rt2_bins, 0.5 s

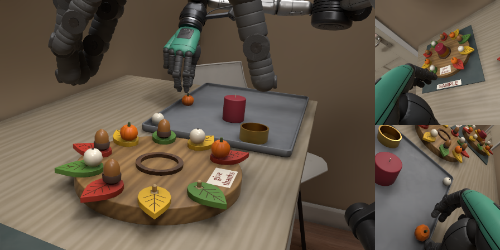R 470 -431 57, -1 0 -100, 24 97 0, 37, tips 15 21 124, 24 73 125, 6 74 125, -10 40 66, -22 39 59. L 440 269 232, 0 0 -100, -100 0 0, 96, tips 15 12 123, 21 -106 124, 4 -106 125, -13 -107 122, -28 -104 102. Base. Camera 416 530 282, 4 -95 -32, -100 -7 6

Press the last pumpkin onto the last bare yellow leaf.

0 123 126 108 128 128 128 158 128 128 128 128 128 128 128 127 128 128 128 128 128 128 128 128 128 128 128 128 128 0 128 128 128 128 128 128 128 128 128 128 128 128 128 128 128 128 128 128
